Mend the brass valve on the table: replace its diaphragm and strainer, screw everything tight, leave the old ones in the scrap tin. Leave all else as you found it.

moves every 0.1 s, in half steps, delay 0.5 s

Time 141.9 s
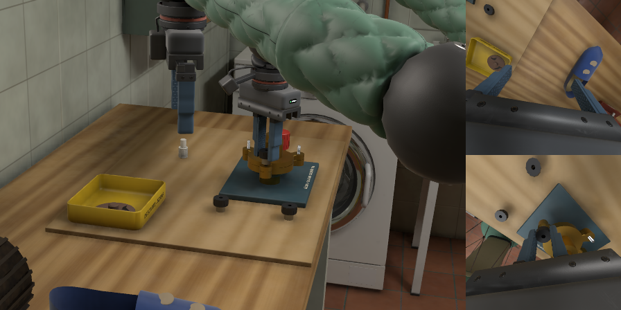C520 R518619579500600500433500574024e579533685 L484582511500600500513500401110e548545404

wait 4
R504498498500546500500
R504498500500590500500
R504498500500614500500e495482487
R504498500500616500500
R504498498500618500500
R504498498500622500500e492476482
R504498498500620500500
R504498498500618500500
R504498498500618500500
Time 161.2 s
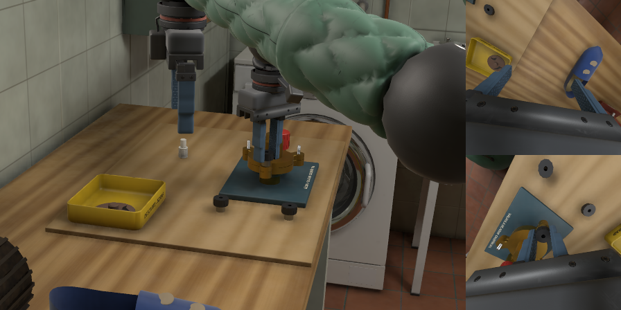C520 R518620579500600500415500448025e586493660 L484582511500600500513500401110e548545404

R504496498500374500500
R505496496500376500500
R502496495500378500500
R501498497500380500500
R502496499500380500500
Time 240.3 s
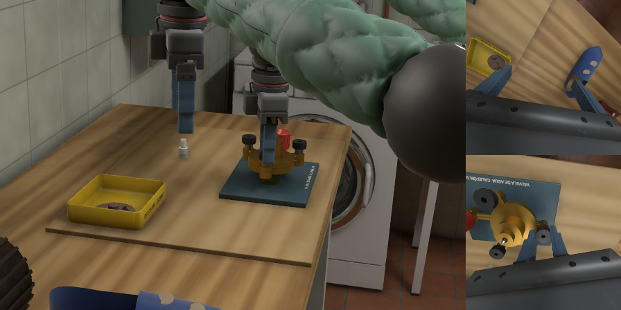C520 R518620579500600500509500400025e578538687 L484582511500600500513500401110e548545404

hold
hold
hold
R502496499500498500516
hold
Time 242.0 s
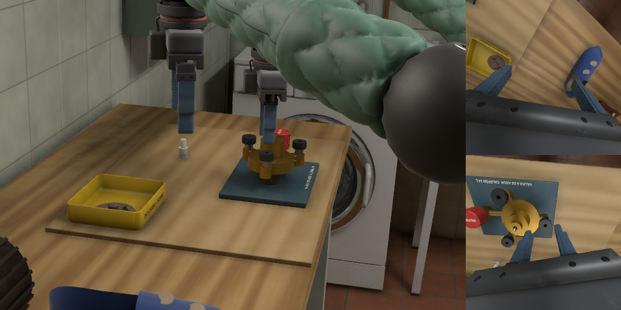C520 R518609580500600500508500400040e581536688 L484582511500600500513500401110e548545404

R492522527500482500500
R498516510502488499500
R502506499503494501500
hold
hold
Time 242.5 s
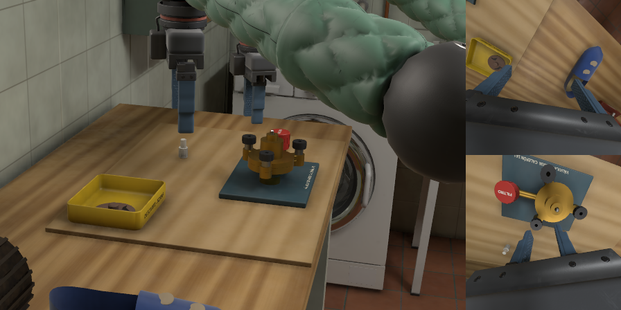C520 R512607599500600500527500404040e591544697 L484582511500600500513500401110e548545404

hold
R504524500
R504546500499502498500
R504546500
R502528499
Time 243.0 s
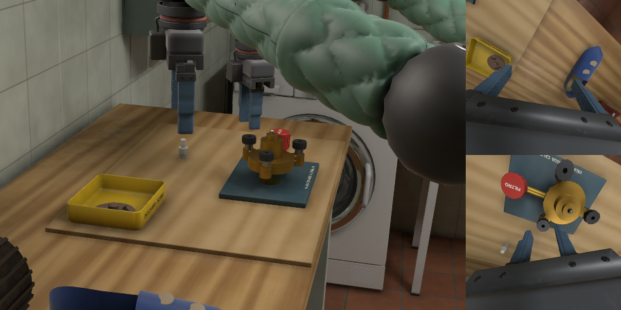C520 R511611602500600500534500406040e592548698 L484582511500600500513500401110e548545403

R504512498
hold
hold
R501496497501500502460
R501496497
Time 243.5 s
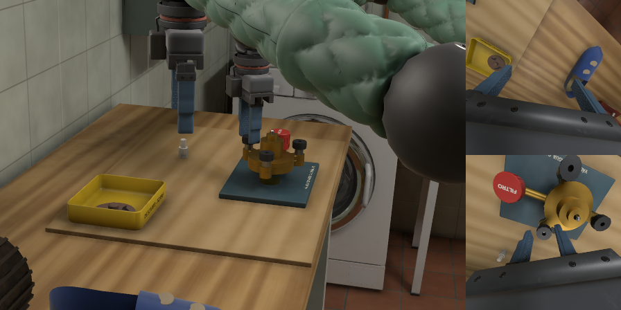C520 R511618602501600500534500406040e592549698 L484582511500600500513500401110e548545404

hold
hold
hold
hold
R502496499500504500500
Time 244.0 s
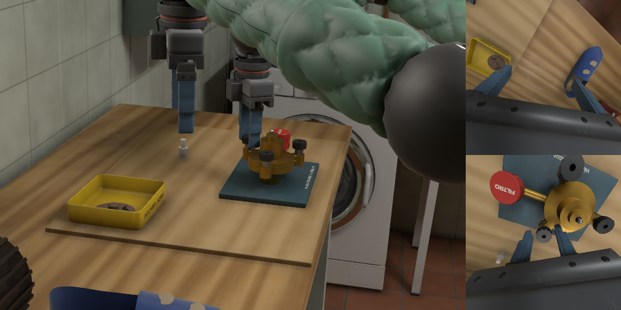C520 R511620602500600500534500406040e592550698 L484582511500600500513500401110e548545403

R502496499500520500500e490504498
R502496499500540500500
R502496499500554500500
R502496499500554500500
R502496499500542500500
R502496499500528500500
R502496499500522500500
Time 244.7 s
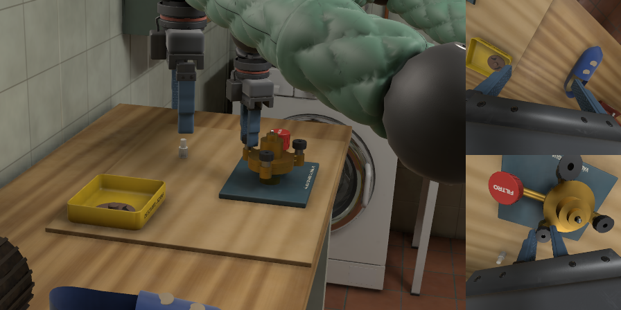C520 R511620602500600500529500404025e592550698 L484582511500600500513500401110e548545404

R502496499500520500500
R502496499500520500500e490502496
R504496498500520500500
R504496498500494500500
hold
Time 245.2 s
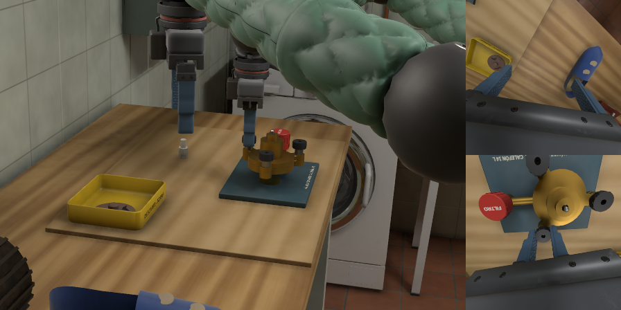C520 R511620602500600500493500400025e592549698 L484582511500600500513500401110e548545404

hold
hold
hold
R502496499501498502516
hold
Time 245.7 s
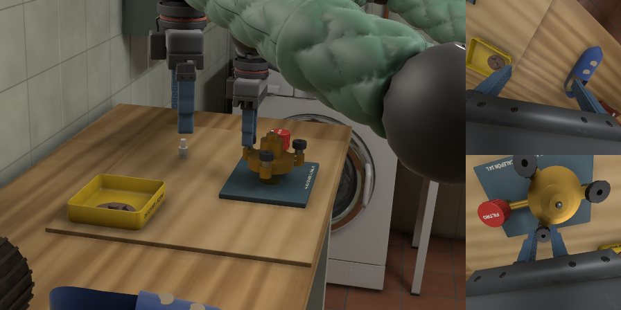C520 R511620602500600500482500402024e592549698 L484582511500600500513500401110e548545404

hold
R502494499
R503484497
R503470497
R503450497500502500500
R504434498500508500516
R509438505500534500500
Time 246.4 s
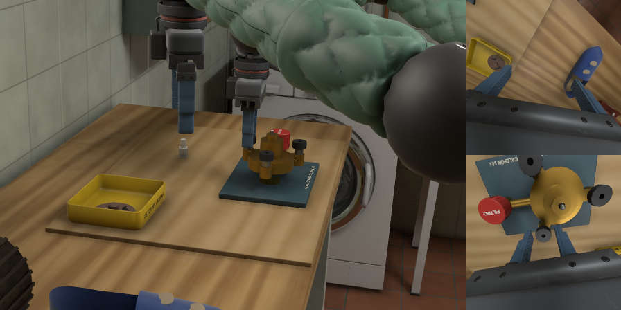C520 R511620602500600500486500401040e592549698 L484582511500600500513500401110e548545404

R515452511500562500500
R530474526502588499500e523510514
R544490538500604500500e539534527
R556504550500610500500e551554535
R558512551500610500500e557564537
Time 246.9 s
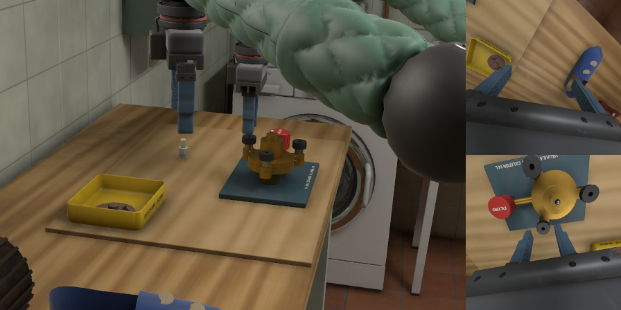C520 R511611602500600500484500401040e593546698 L484582511500600500513500401110e548545403

R551522544500610500500e546562528
R536532528500604500500e532548519
R519526514502584499500e509524507
R508518503502562499500
R504506498500534500500
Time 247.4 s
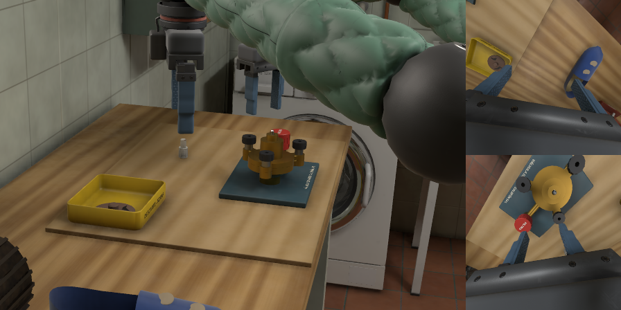C520 R519606610500600500420500440056e604552704 L484582511500600500513500401110e548545404

R504500498
hold
hold
R504516498502504499500
R503534497502510499500
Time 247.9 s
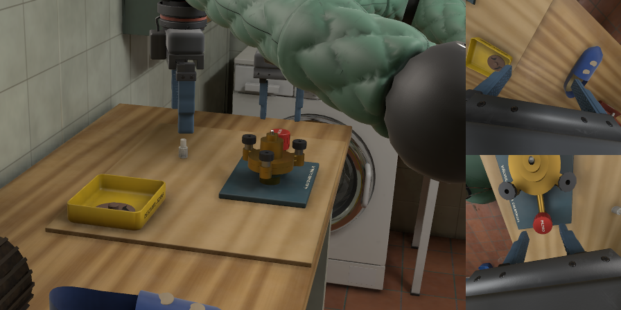C520 R527612617500600500401500517056e612564709 L484582511500600500513500401110e548545403

R503542497
R504532498
R504522498
R504512498500500500460
R502504499500500500460
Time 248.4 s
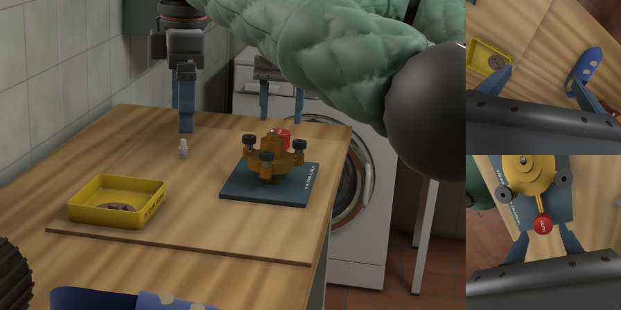C520 R527613617500600500402500522056e613565709 L484582511500600500513500401110e548545404

R502500499500500500460
R501496497500500500460
R503496497500500500490
R504496498500500500490
R504496498500494500490
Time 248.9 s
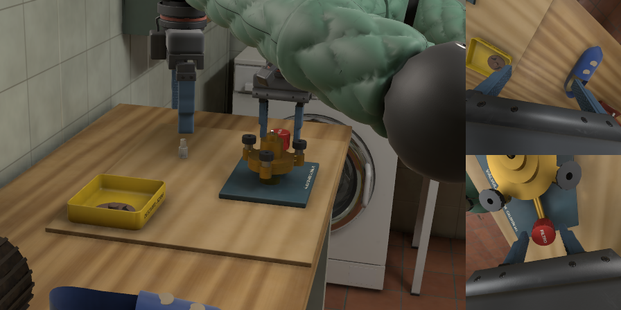C520 R527622617500600501403500526056e612566710 L484582511500600500513500401110e548545404

R504496498500456500500
R504496498500414500500
R504496498500388500500e490498496
R503496497500384500500
R504496498499386498500
R504496498499388498500
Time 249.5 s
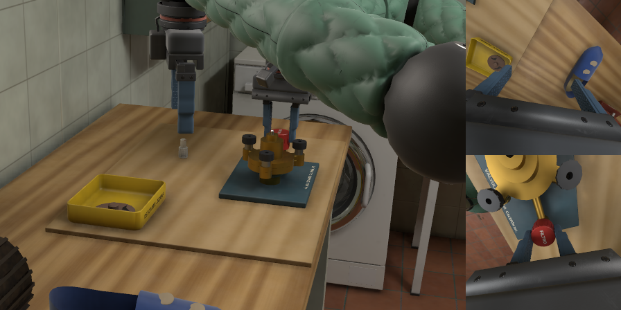C520 R527623617500600500403500525039e612566710 L484582511500600500513500401110e548545403

R504496498500384500500
R504496498500388500500e489494494
R504496498499386498500
R504496498499386498500
R504496498500388500500e490496496
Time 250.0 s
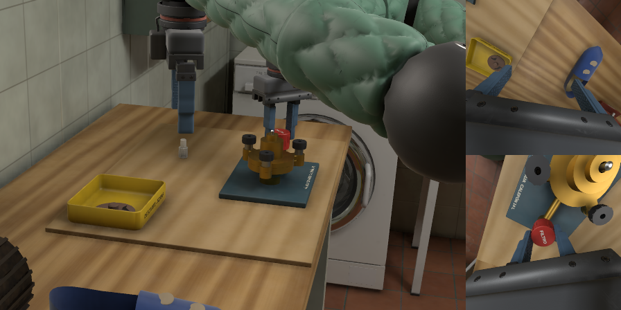C520 R527622617500600501419500441039e612567710 L484582511500600500513500401110e548545403

R504496498500388500500
R504496498502386499500
R504496498502386499500
R504496498501386497500e488494496
R504496498502386499500
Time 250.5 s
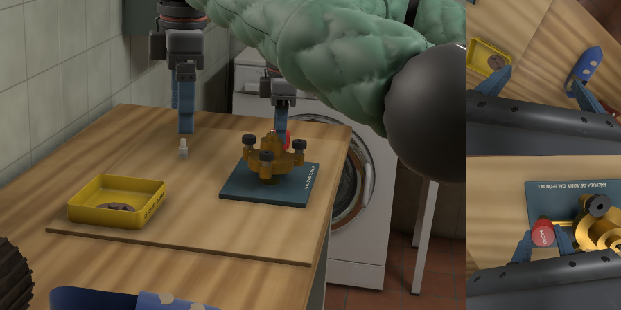C520 R527622617500600500508500400039e612567710 L484582511500600500513500401110e548545403

R504496498500386500500
R504496498499388498500
R504496498500386500500
R504496498500386500500e490496496
R504496498502384499500
